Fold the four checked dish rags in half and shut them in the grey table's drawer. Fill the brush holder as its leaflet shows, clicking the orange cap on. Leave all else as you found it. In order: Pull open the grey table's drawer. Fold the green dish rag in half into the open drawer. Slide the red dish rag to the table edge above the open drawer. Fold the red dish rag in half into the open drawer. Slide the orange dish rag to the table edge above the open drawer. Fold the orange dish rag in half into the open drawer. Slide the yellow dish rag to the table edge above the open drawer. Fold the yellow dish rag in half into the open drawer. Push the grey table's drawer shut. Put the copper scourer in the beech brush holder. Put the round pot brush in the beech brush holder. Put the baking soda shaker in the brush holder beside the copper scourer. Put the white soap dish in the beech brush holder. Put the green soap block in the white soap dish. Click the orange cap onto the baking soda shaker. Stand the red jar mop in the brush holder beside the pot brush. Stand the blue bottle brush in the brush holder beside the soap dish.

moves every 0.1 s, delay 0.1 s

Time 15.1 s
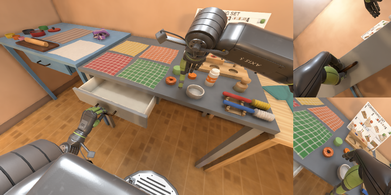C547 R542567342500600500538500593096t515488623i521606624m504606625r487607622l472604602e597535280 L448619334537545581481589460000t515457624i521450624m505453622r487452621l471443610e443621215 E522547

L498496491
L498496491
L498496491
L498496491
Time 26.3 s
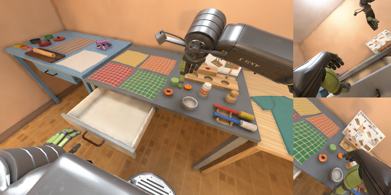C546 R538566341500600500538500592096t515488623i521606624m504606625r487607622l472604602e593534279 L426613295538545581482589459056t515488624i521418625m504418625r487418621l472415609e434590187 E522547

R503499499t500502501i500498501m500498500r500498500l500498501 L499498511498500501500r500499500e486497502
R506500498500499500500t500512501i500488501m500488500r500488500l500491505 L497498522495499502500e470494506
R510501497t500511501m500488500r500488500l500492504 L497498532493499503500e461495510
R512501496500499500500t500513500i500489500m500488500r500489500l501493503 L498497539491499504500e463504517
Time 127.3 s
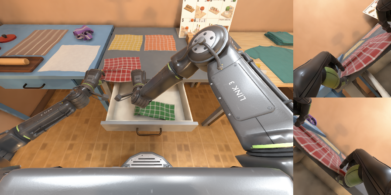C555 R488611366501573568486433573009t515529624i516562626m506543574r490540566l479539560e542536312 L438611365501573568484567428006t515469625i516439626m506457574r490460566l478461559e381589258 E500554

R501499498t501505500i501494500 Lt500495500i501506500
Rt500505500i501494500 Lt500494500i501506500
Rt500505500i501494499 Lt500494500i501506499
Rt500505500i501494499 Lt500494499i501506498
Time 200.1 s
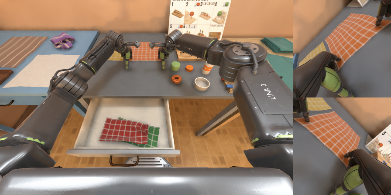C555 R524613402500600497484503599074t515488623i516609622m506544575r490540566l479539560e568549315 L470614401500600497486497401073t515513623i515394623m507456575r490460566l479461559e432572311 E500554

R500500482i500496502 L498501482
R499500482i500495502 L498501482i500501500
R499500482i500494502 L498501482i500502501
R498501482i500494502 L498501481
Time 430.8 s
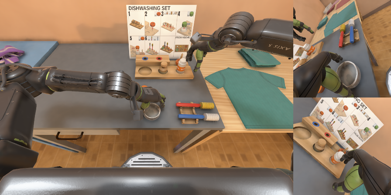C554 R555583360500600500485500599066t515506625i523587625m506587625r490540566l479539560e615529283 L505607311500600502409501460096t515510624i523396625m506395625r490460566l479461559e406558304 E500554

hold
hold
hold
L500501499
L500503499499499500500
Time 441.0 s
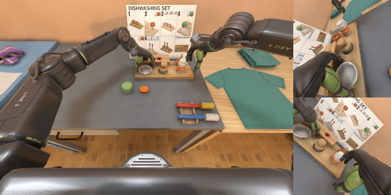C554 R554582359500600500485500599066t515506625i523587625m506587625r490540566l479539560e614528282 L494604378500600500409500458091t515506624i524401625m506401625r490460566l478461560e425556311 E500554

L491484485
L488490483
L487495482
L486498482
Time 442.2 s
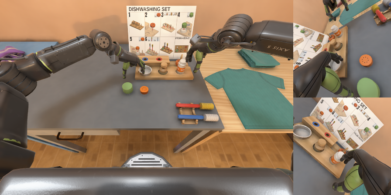C554 R555582361500600500485500599066t515506625i523587625m506587625r490540566l479539560e616527285 L481597360500600501409501458091t515506624i524401625m506401625r490460566l478461560e401553302 E500554

L486504481
L488504483
L490505484
L492504487
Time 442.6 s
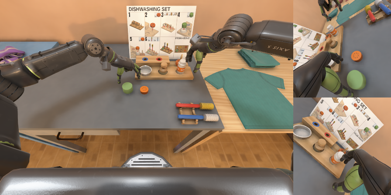C554 R555582362500600500485500599066t515506625i523587625m506587625r490540566l479539560e616527285 L475599352500600501409500458091t515506624i524401625m506401625r490460566l478461560e394554297 E500554

L494503490
L497502494
hold
hold
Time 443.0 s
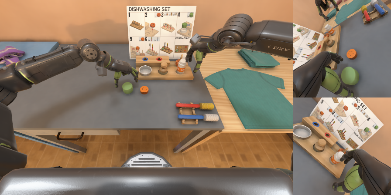C554 R555582362500600500485500599066t515506625i523587625m506587625r490540566l479539560e616527285 L473601348500600500409500458091t515506624i524401625m506401625r490460566l478461560e391554294 E500554

hold
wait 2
L500498499
hold
hold
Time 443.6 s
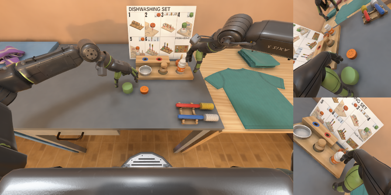C554 R555582362500600500485500599066t515506625i523587625m506587625r490540566l479539560e616527285 L473601348500600500409500458091t515506624i524401625m506401625r490460566l478461560e391554294 E500554

hold
L500501499t500495500i500505500m500505500
L500504499
L500508499t499495500i500505500m500505500
L499510500500499499500t499498500i500501500m500501500
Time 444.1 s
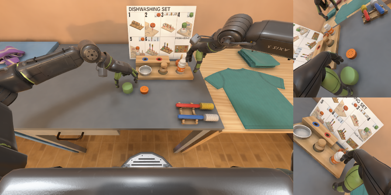C554 R555582362500600500485500599066t515506625i523587625m506587625r490540566l479539560e616527285 L473602348500600500409500458081t516502624i524406625m506405625r490460566l478461560e391555294 E500554

L499511499t500492501i499504501m500504500r500500499l501500499
L499510499t500496500i500502500m500502500r500500501l501500500
L500508499t500489500i500506500m500506500r500500498l500500498
L500505499t500499500i500500499m500502500r500500501l500501500
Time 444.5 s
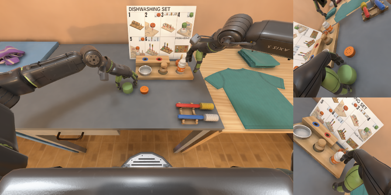C554 R555582362500600500485500599066t515506625i523587625m506587625r490540566l479539560e616527285 L473607348500600500409500458072t515495625i524409626m506408625r490460566l479461559e391557293 E500554

L500502499t500505500i500498500m500498500l500500501
Lm500497500
hold
hold
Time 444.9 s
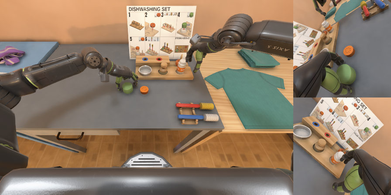C554 R555582362500600500485500599066t515506625i523587625m506587625r490540566l479539560e616527285 L473608348500600500409500458076t515498625i524408626m506408625r490460566l479461560e391558293 E500554

Lt500497500i500505500m500506500
Lt500490500i500511500m500512500
Li500511500m500512500
Lt500491500i500511500m500512500
Lt500491500i500505500m500505500
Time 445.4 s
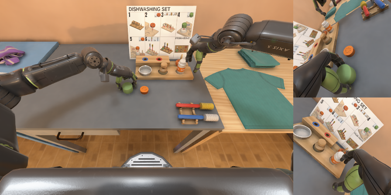C554 R555582362500600500485500599066t515506625i523587625m506587625r490540566l479539560e616527285 L473608348500600500409500458055t515490625i524419626m506420625r490460566l479461560e391558293 E500554

Lt500496500i500505500m500505500
Lt500498499i500503499m500502499l500500499
Lt501491499i499507499m500506499r500500497l500500498
Lt501482497i499509498m500508497l501500497
Lt501480498i499509499m500508498r500500497
Lt501478497i499512499m500510498r500500497l501499497
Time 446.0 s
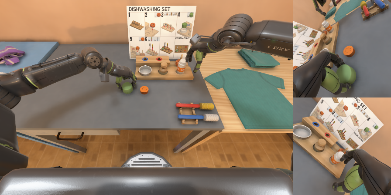C554 R555582362500600500485500599066t515506625i523587625m506587625r490540566l479539560e616527285 L473608348500600500409500458049t515488624i524423625m506425625r490460564l478461558e391558293 E500554

Lm500511498r500500497
Li499512498r500500497l500500498
Lr500500497l500500498
hold
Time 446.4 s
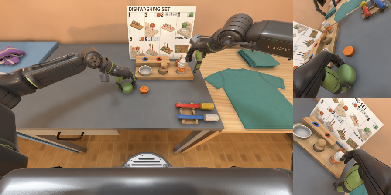C554 R555582362500600500485500599066t515506625i523587625m506587625r490540566l479539560e616527285 L473608348500600500409500458048t515487625i524424626m506425626r490460560l479460555e391558293 E500554

Lr500499497l500499498
L500495499
L500489500
L501484501t502479497r500499499l500499499
L502483502
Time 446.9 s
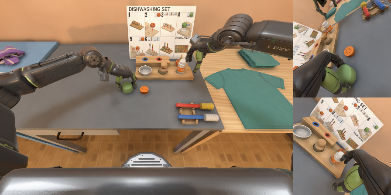C554 R555582362500600500485500599066t515506625i523587625m506587625r490540566l479539560e616527285 L473606348500600500409500458048t515488625i524424626m506426626r490459557l478459552e391557293 E500554

L504484505500501501500
L506485507r499498499
L509486511
L511487514
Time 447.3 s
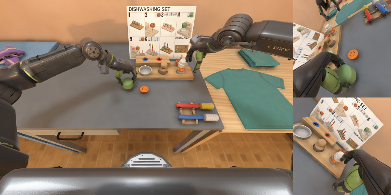C554 R555582362500600500485500599066t515506625i523587625m506587625r490540566l479539560e616527285 L475600351500600500409500458048t515488625i524424626m506426626r490458556l478458551e393555296 E500554

L514489516
L515491517
L514493518e520495514
L513495518e520496513
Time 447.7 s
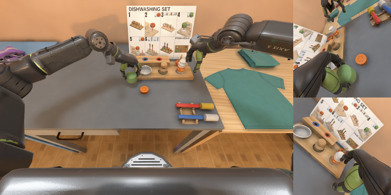C554 R555582362500600500485500599066t515506625i523587625m506587625r490540566l479539560e616527285 L480596358500600500409499458048t515488625i524424626m506426626r490457556l478458551e400553302 E500554

L513498517e519499511
L513499516e520500511
L513499517e519500509
L513498518e522500510
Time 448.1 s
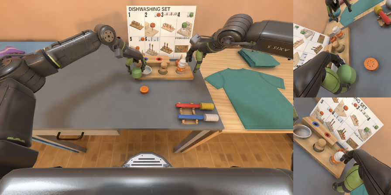C554 R554583359500600500485500599066t515506625i523587625m506587625r490540566l479539560e614529282 L484596363499600500409499458048t515488625i524424626m506426626r490457556l478458551e407554304 E500554

L513499518e524501510
L513499517e524501509
L512501516e522500507
L511500515501500499500
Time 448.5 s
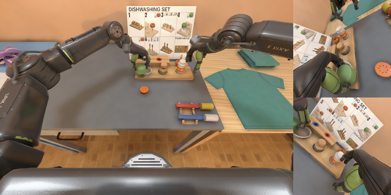C554 R554583359500600500485500599066t515506625i523587625m506587625r490540566l479539560e614529282 L490597371499600500409499458048t515488625i524424626m506426626r490457556l478458551e416554308 E500554

L509501513
L507502510
L504505507
L503506505
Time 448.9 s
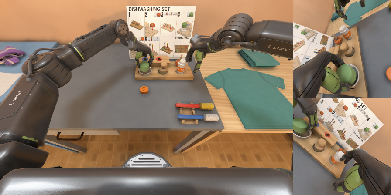C554 R554583359500600500485500599066t515506625i523587625m506587625r490540566l479539560e614529282 L494598377500600500409500458048t515488625i524424626m506426626r490457556l478458551e424554311 E500554

L501504502
hold
hold
L499499498
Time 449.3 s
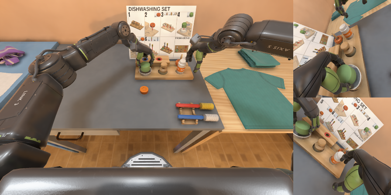C554 R554583359500600500485500599066t515506625i523587625m506587625r490540566l479539560e614529282 L495600379500600500409500458048t515488625i524424626m506426626r490457556l478458551e427555311 E500554

hold
L499501498
L499502497
L498503497
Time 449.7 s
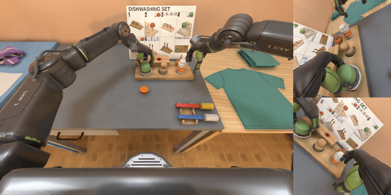C554 R554583359500600500485500599066t515506625i523587625m506587625r490540566l479539560e614529282 L495600379500600500409500458048t515488625i524424626m506426626r490457556l478458551e427555311 E500554

L498504498
L499504499
L499503499
L499503499
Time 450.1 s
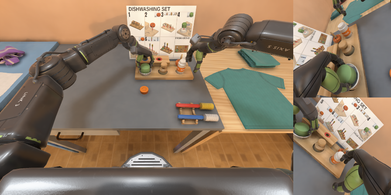C554 R554583359500600500485500599066t515506625i523587625m506587625r490540566l479539560e614529282 L495603378500600500409500458048t515488625i524424626m506426626r490457556l478458551e426557311 E500554

L499504499
L499504499
L499504499
hold
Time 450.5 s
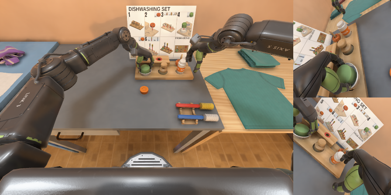C554 R554583359500600500485500599066t515506625i523587625m506587625r490540566l479539560e614529282 L495605378500600500409500458048t515488625i524424626m506426626r490457556l478458551e426558311 E500554

L499498498
hold
hold
L499499499
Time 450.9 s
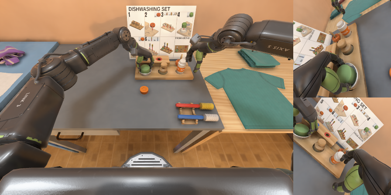C554 R554583359500600500485500599066t515506625i523587625m506587625r490540566l479539560e614529282 L495605378500600500409500458048t515488625i524424626m506426626r490457556l478458551e426558311 E500554

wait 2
Lt501489499i499506499m500505498
Lt501500500i500501500m500501500
Lt500502500i500498500m500498500
Lt500504500i500496500m500496500
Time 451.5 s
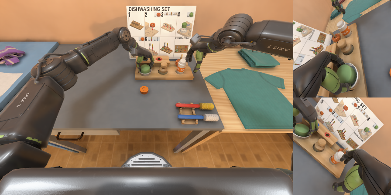C554 R554583359500600500485500599066t515506625i523587625m506587625r490540566l479539560e614529282 L495605378500600500409500458049t516489625i524424626m506425625r490457556l478458551e426558311 E500554

Lt500509500i500487500m500486500r500501502l500501501
Lt499509500i500484500m500486500r501503503l501502505
Lt499503500i500491500r500501505l500501503
Li499499500r500501503l501502503
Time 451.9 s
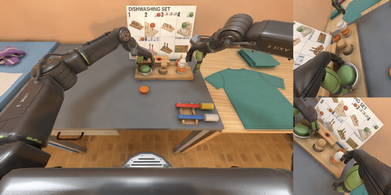C554 R554583359500600500485500599066t515506625i523587625m506587625r490540566l479539560e614529282 L495605378500600500409500458070t515497625i524411626m506413626r490458558l478459553e426558311 E500554

L499498499t500497500m500500499r500500502l501502503
Lm500501500r500500502
Lr500500502
Lr500500502l500500501
